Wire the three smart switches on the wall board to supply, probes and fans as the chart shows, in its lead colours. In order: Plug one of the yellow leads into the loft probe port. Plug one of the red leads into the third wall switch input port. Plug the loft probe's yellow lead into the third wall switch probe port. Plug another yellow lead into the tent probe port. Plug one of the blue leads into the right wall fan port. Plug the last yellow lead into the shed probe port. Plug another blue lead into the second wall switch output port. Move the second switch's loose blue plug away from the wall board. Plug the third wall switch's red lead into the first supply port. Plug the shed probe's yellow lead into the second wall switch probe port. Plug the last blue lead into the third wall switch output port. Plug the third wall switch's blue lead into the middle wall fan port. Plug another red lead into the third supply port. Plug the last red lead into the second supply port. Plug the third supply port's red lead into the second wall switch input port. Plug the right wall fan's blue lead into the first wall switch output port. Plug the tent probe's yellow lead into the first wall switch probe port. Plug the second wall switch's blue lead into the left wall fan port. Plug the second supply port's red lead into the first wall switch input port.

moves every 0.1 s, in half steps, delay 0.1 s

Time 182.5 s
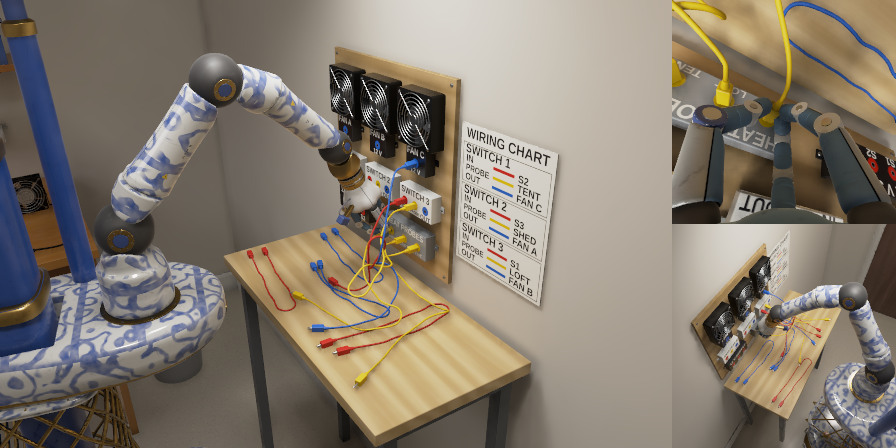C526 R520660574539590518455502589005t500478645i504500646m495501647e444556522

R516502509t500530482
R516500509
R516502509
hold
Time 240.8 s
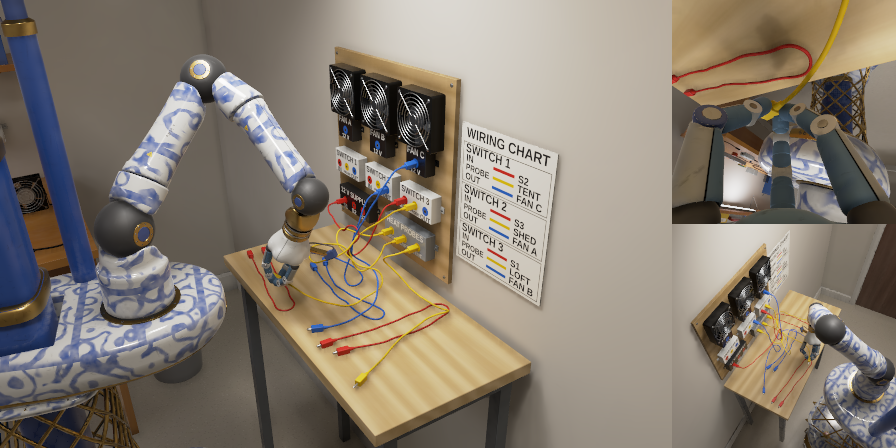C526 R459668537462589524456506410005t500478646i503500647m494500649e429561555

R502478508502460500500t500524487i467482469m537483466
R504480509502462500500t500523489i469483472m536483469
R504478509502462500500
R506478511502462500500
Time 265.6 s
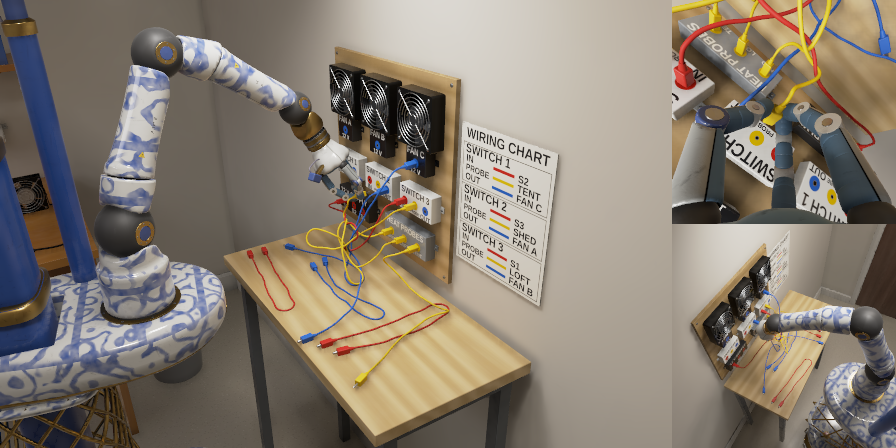C526 R506639580551586502450528582004t500480645i505502647m496502647e414546540

R515486523499506504500
R517488523497506505500
R516494517
R512498510
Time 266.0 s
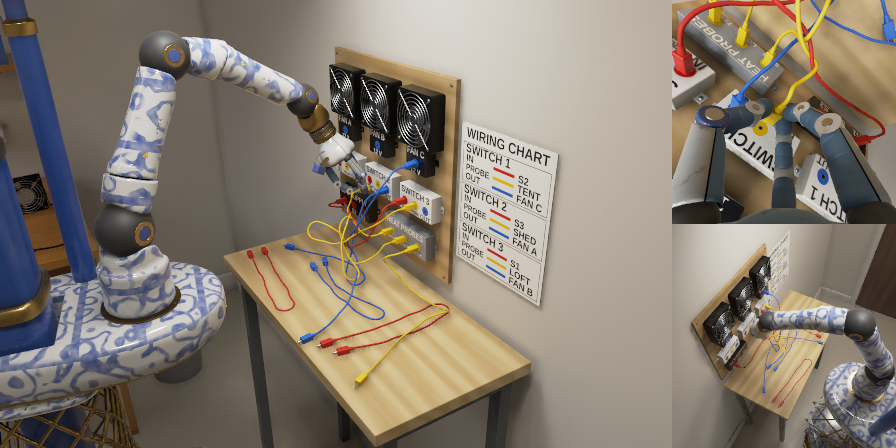C526 R509637585549587499452527583004t500480645i505502647m496502647e417549544

R511498504500500500500
R509498504
R507500505
R507500505
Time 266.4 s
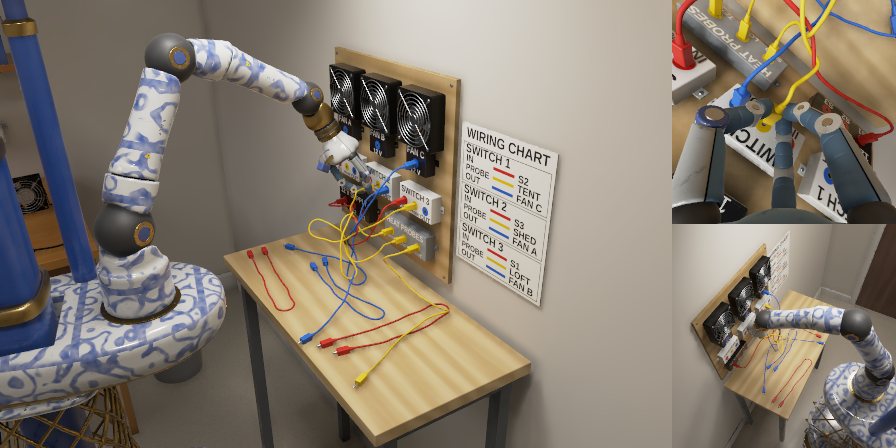C526 R511636586548588499452528583004t500480645i505502647m496502647e418550545

R510500506
R512500508
R514500507
R514500507
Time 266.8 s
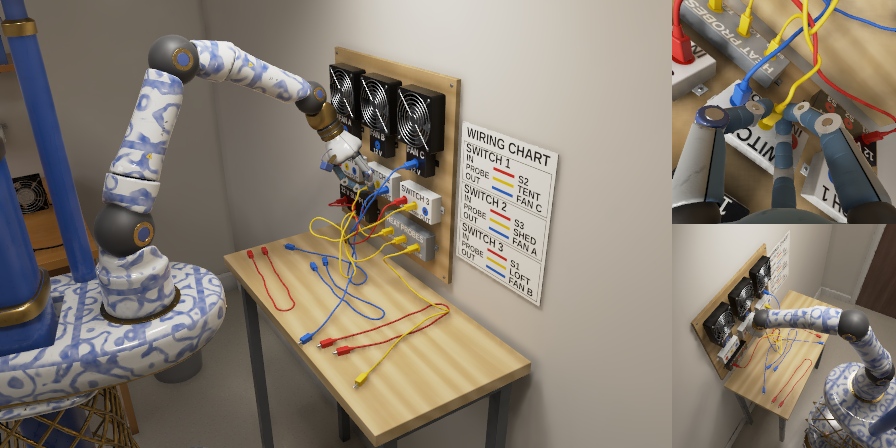C526 R513636587548588499452527584004t500480645i505502647m496502647e420551546

R514502509
R516502509
R516502509
R516504509
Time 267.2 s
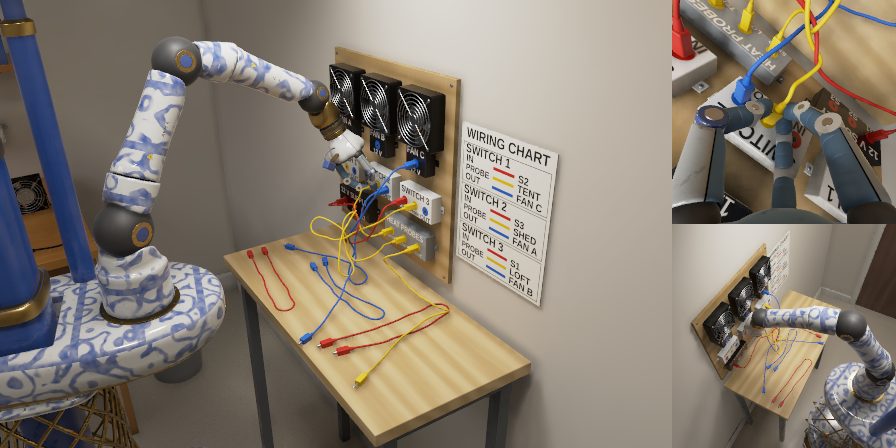C526 R514636587548588498453528584004t500480645i506502647m497502647e421552547

hold
R510504506
R505502503
R502502502
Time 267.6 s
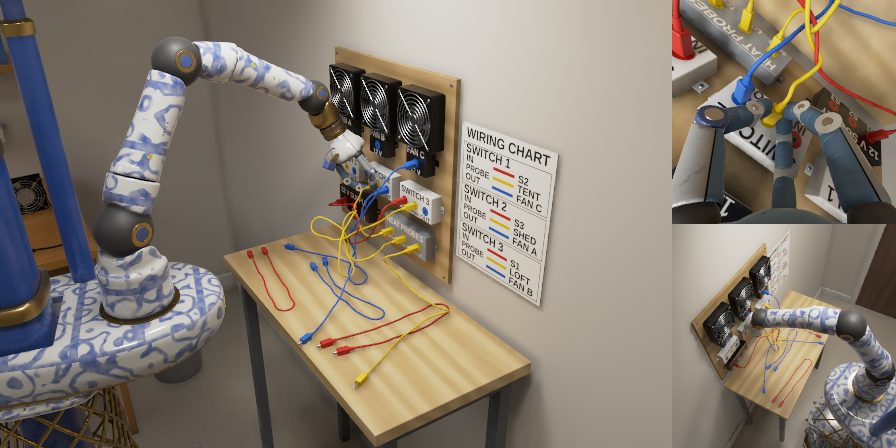C526 R514636587548587499453527584004t500480645i506502647m497502647e421552547

R500502502
hold
R502500502
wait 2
Rt500496499i491496494m509495493
Rt500483499i501502500m496502500
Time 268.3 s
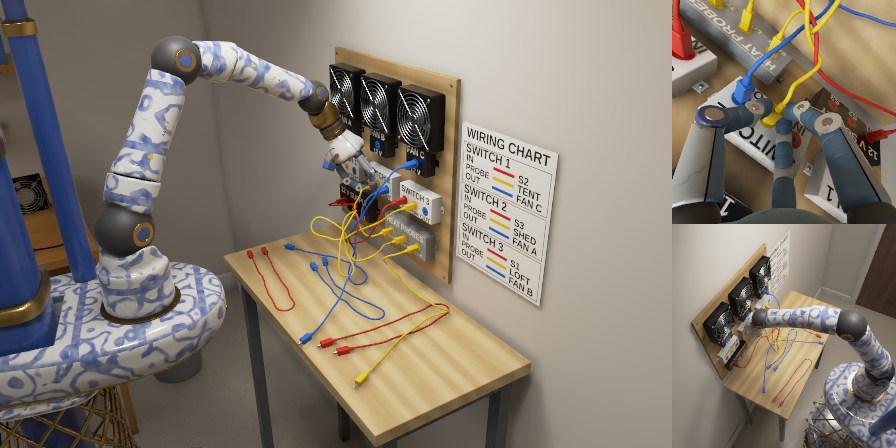C526 R514636587548587499452527584005t500479645i506502647m496502647e421551547

Rt500485498
R502500500500500500500t500484497m496504500
Rt500496500m494505500
R502500502t500503502m492505501
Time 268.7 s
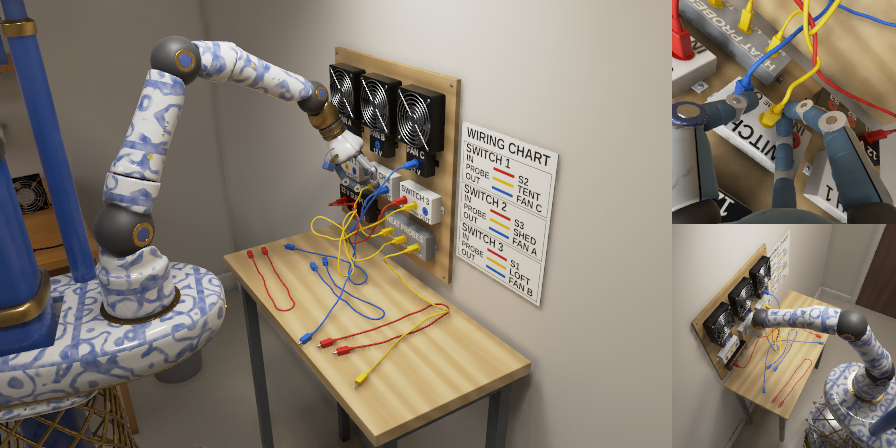C526 R514636587549587499452527584020t500462643i509504648m495504645e420551547

Rt500511503m490505502
Rt500512502m488504504
Rt500505501m487503505
Rt500499500m486501506
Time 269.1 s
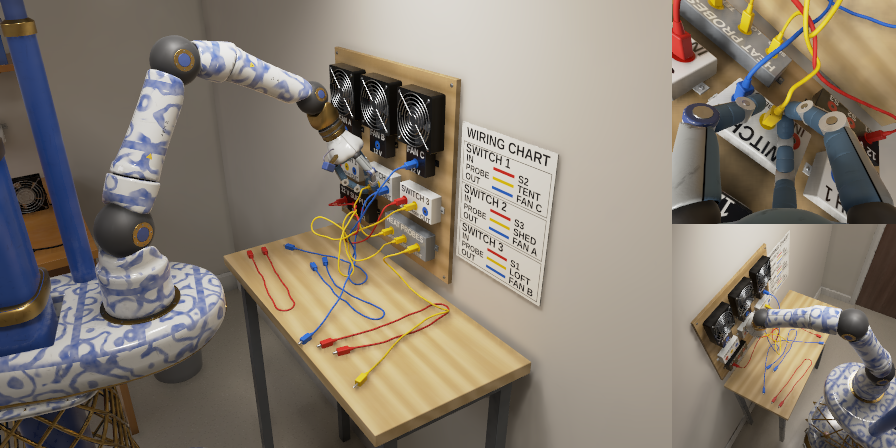C526 R513636587549587500452527583014t500473646i508504648m493506646e420551546

Rt500496500m488499505
Rm489497504
Rm490496504
Rm490496503e512502491
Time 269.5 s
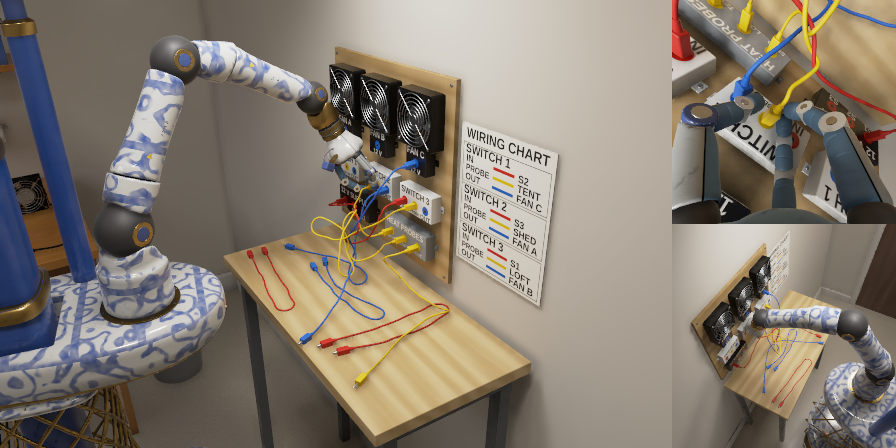C526 R513636587549587499452527583016t500469646i507504647m493504648e420551546

Rm491497502e524500476
R506500499m492498500e530498469
Rm492500499e532498468
Rm490502499e532500468
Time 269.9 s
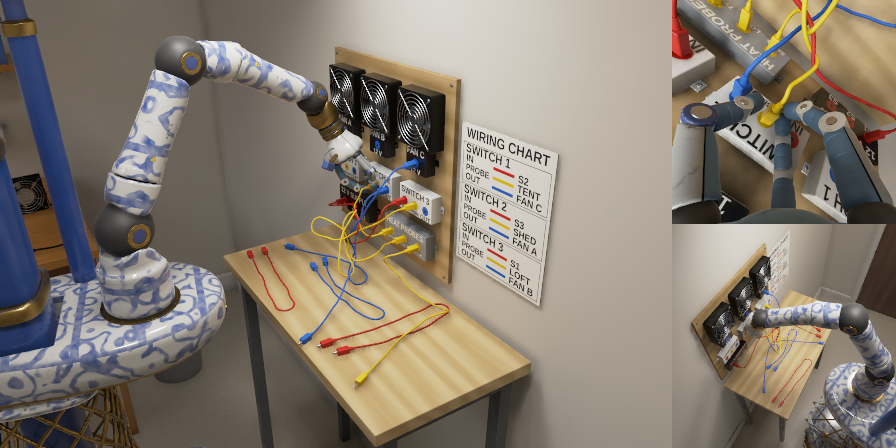C526 R513636587549587499452528583015t500469646i507504647m493502647e425550540

Rm490503499e534504466
R507500503m490504501e536506468
Rm490504503e536510468
Rm490504506e538512469
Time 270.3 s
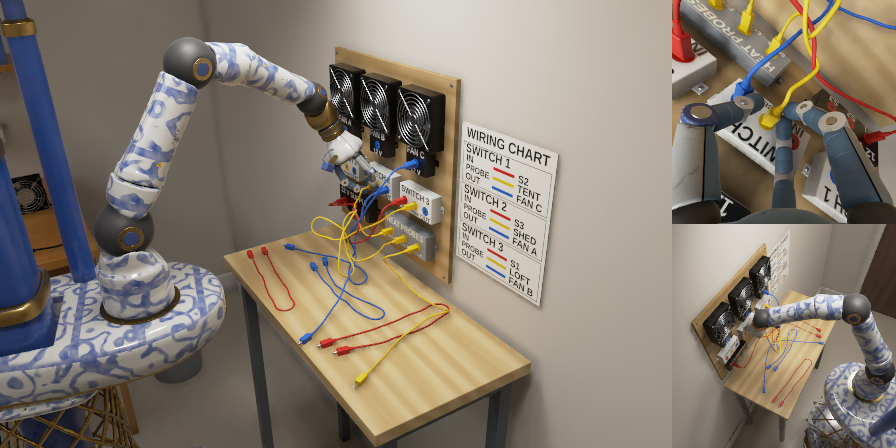C526 R513636587549587499452528583015t500469646i508504647m494504644e432551533

Rm494501505e542516468
R505500505m497498503e544518468
Rm497497503e546522465
Rm496498503e549526463
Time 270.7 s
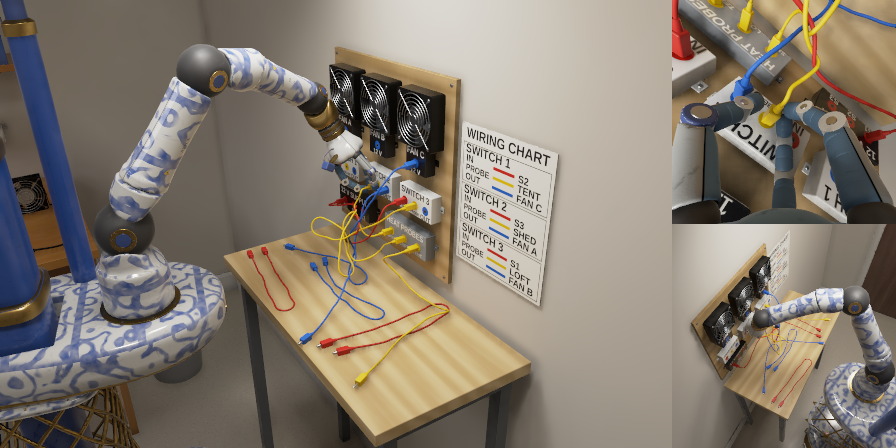C526 R513636587549587499452528583015t500469646i508504647m494503647e440554525

R502500500500502502500e543526462
R488492492505500503500m495500501e513506464
R468484486511500504500m495500500e480480463
R446478477518498506500m497502498
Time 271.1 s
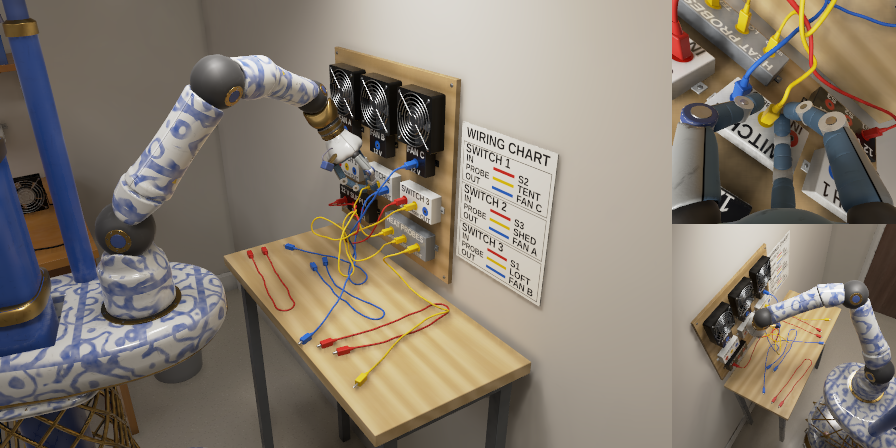C526 R510635586548588503452524584017t500469646i507504647m490503649e442554517

R430476468521496510500t500499500m502502497
R419478465523494509500t500498500m503501498
R410484464523492509500t500498501m503500500
R411490468518490508500t500498501e402464462
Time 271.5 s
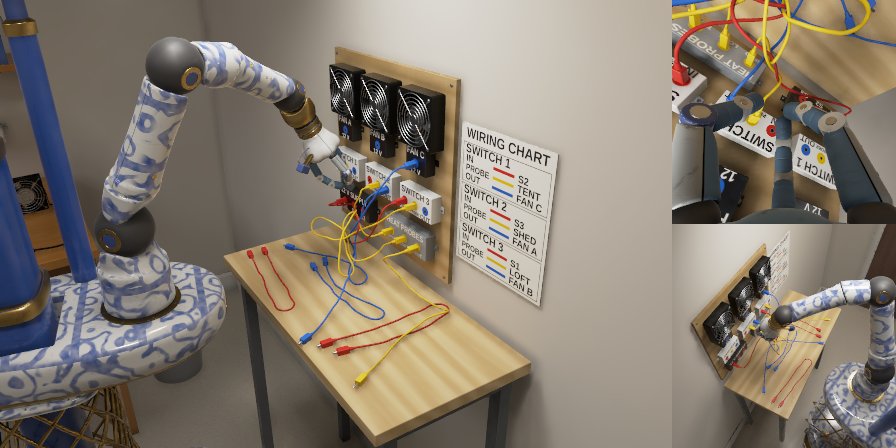C526 R493630579542589519447507585017t500468646i507504647m491504646e423544506

R416498471510488506500e424478461
R417514475505482505500m501500500e454494447
R413528476502474502500e481506430
R420538479500466502500e499514431
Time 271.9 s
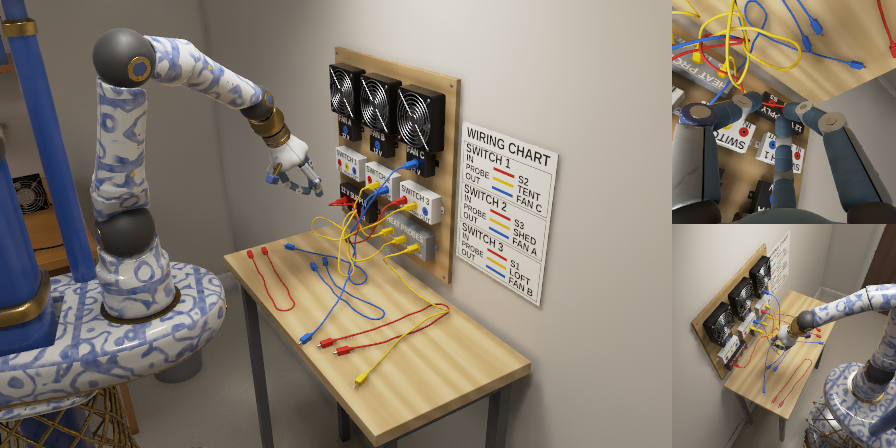C526 R474634574537588529436502577018t500467647i507504647m492504647e411541495

R429546483500462502500e512516444
R440554488500462502500e521516456
R453554490500462500500e529516471
R468556493498462500500e539518481
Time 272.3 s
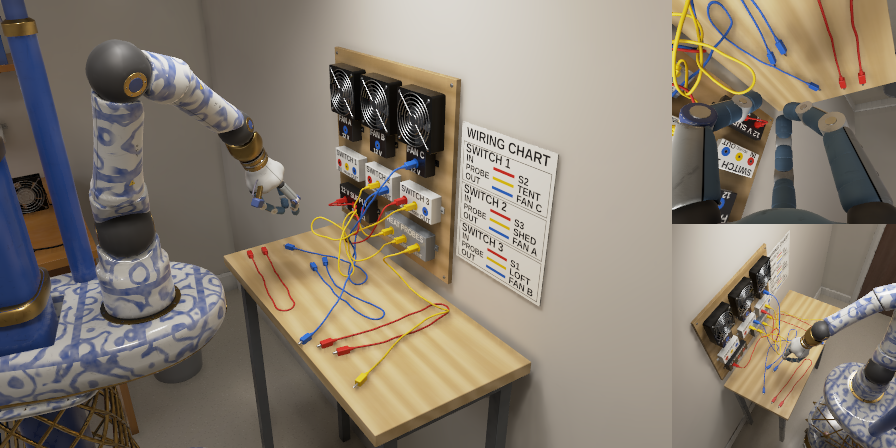C526 R461645571528588538417502556018t500466647i507504647m492504647e414544486

R481558496498464502500
R491560498500464502500
R498562498500464500500
R500566500500464500500
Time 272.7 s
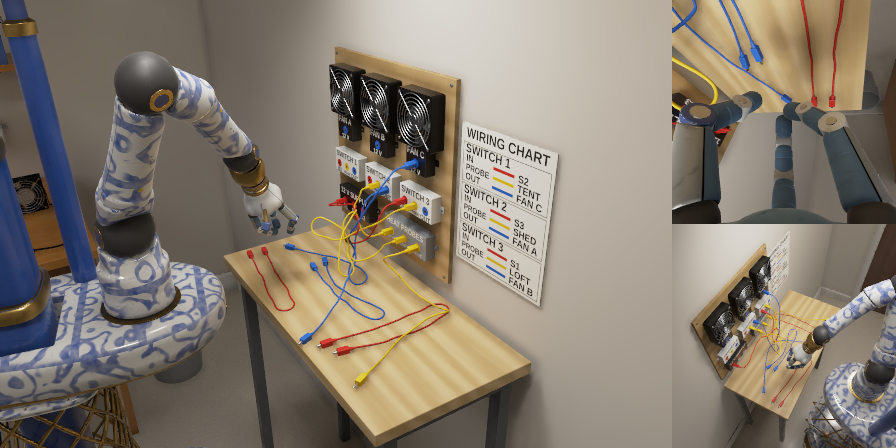C526 R458658570515589544405501531018t500466647i507504647m492504647e428550485

R502566500500464500500
R504564499500464500500
R506560499500466498500
R522548507498470498500
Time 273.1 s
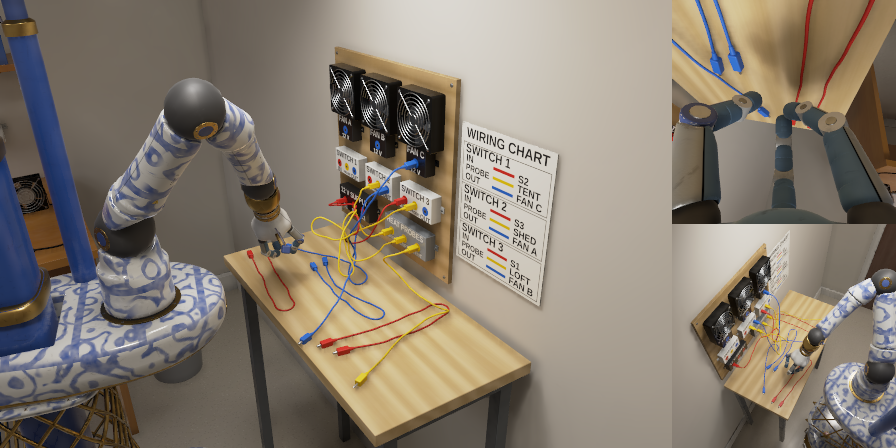C526 R458673571503588547400501503018t500466647i507504647m492504647e445562483

R545532517498478498500
R557518518500486498500
R557508518499492496500
R551504518
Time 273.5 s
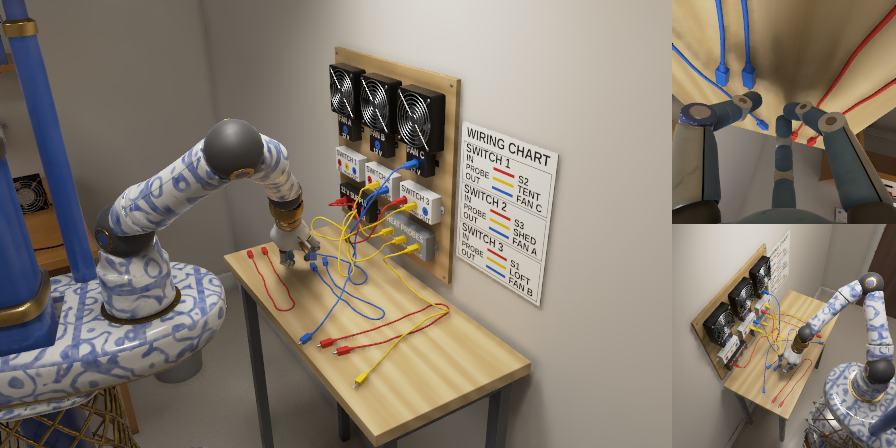C526 R469678574498589546400503490018t500466647i507504647m492504647e457577480

R540502516500500498500
R524500509
R509498502
hold
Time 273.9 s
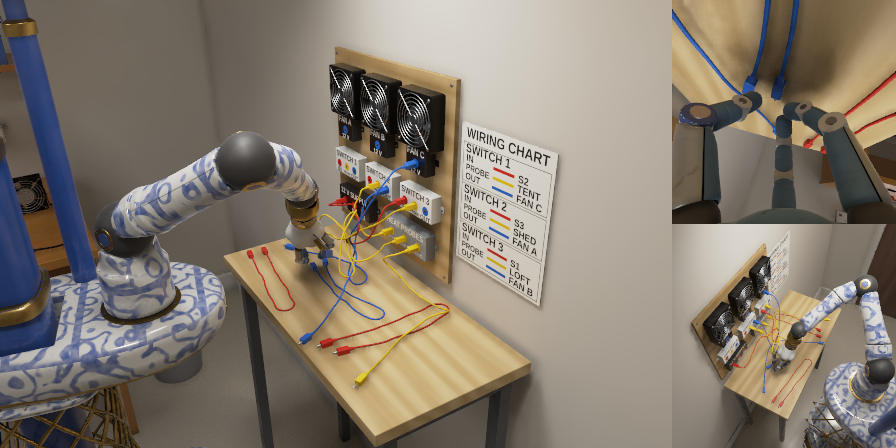C526 R475678577498589545401503490018t500466647i507504647m492504647e460580481

R500498500
hold
hold
R502512498
R503524495498502498500
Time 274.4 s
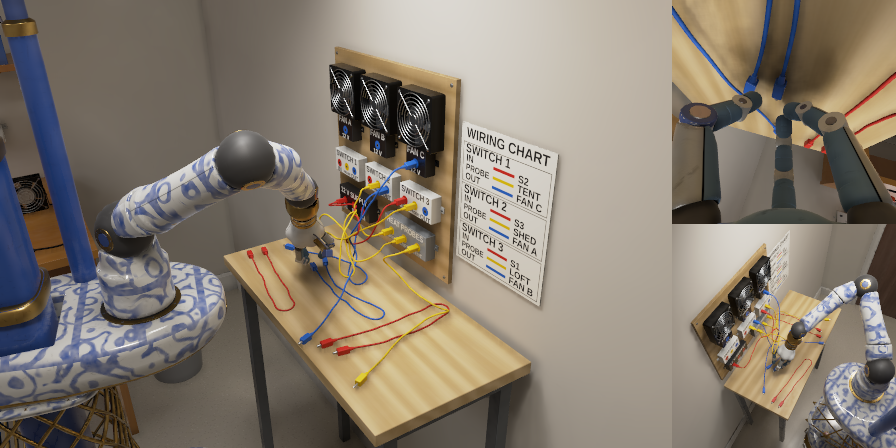C526 R475678577499589546401503490018t500466647i507504647m492504647e460580481

R503528497
R500524500498502498500
R500518498
R500512500
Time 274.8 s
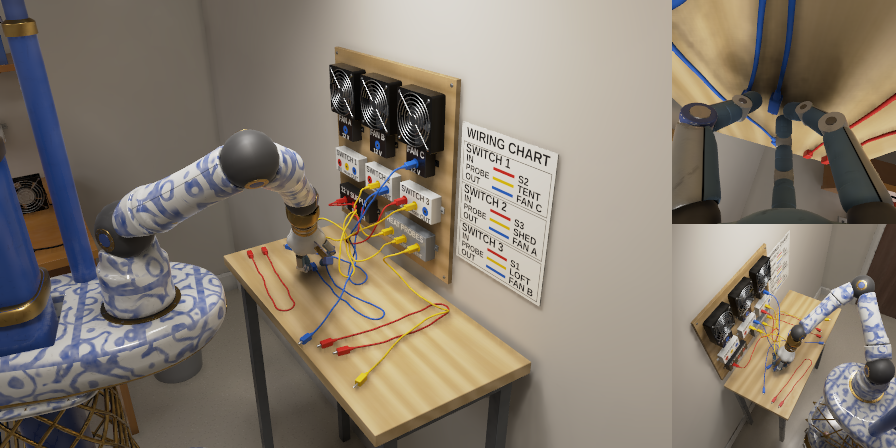C526 R476684576500590544400504492018t500466647i507504647m492504647e461580484

hold
R500502500
Ri502501500
R500502500i503501500
Ri504502501
Ri505502502
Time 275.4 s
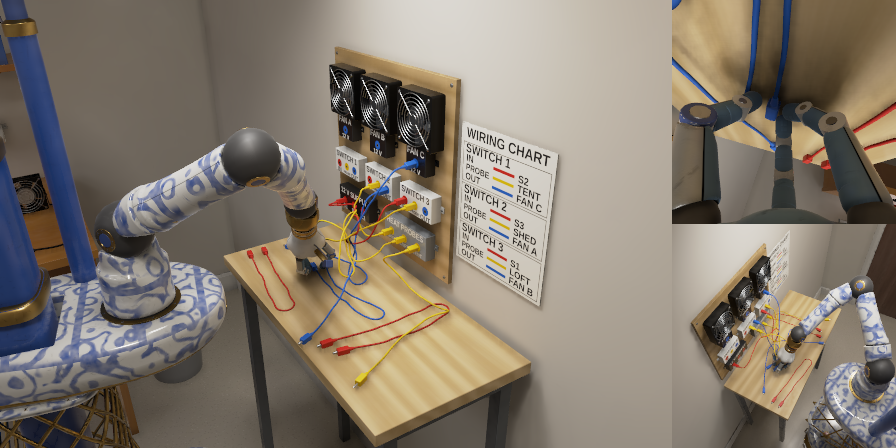C526 R476685576500590544400504492017t500466647i506504645m492504647e462580485

Rt500503500i500500501m504498499
R498502502t500505500i498499501m505498499
R499504504t500505500
Rt500505500i498499501
Rt500505500m504499499
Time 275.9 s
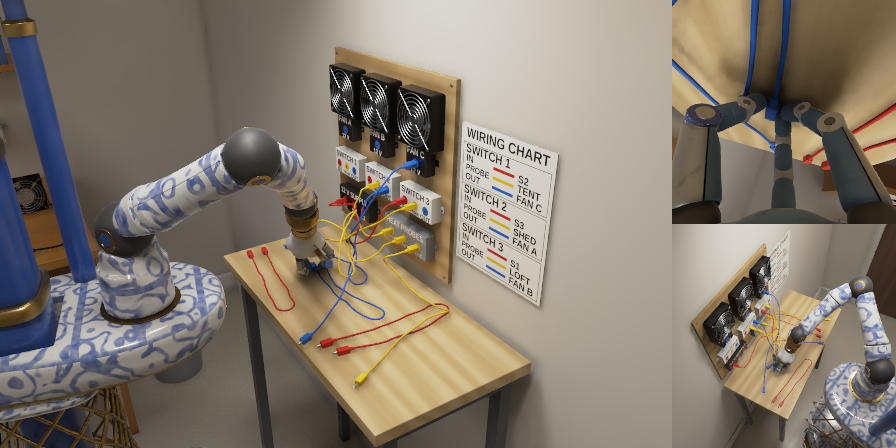C526 R475685576500590544400504492012t500472647i504502646m492503648e462580486

Rt500505500i499500501
R498500500t500506500
R492490493t500507497i493497496m512495493
R484476481503498503500t500519491i478488482m527486479
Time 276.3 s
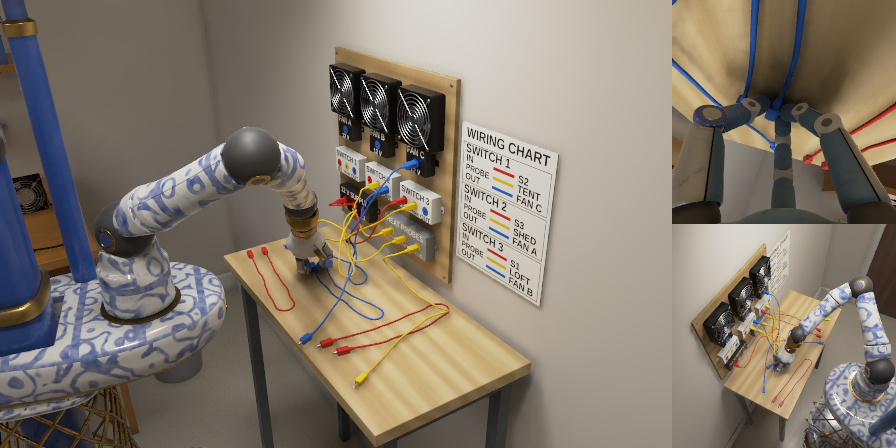C526 R475685576500590544400504492009t500476647i504502647m492504648e461579485

R476458466503500503500t500524487i471484474m533482471
R474444457502506502500t500524487i471484472m534482469
R473440453502518502500t500526485i468482468m536481465
R477442452500530502500t500529483i466481464m538479461
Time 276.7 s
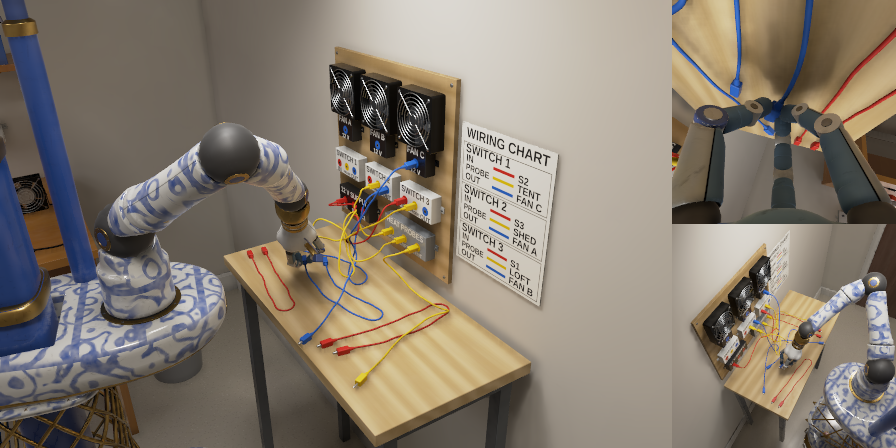C526 R469674567502589546400503498005t500479645i503501645m493502647e450572474

R486450454500534502500t500530482i465480462m540479458
R493454457500536502500
R502454454500536500500
R512452452500536500500
